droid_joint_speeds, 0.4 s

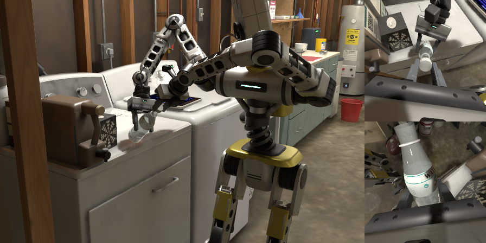R joints 31 139 -75 133 -16 32 -122, 227 -395 76, 42 40 -82, 87 -44 23, 56. L joints 125 -17 -107 89 -31 21 139, 246 -301 177, -18 -71 -68, -91 39 -17, 30. Torso joints 432. Camera 1408 569 547, -80 -53 -28, -55 83 0

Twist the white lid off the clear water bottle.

[0.26, -0.12, -0.23, -0.30, 0.18, 0.45, -0.16, 0.57, -0.09, 0.29, 0.09, 0.24, -0.17, -0.16, -0.32, 0.82, -0.002]
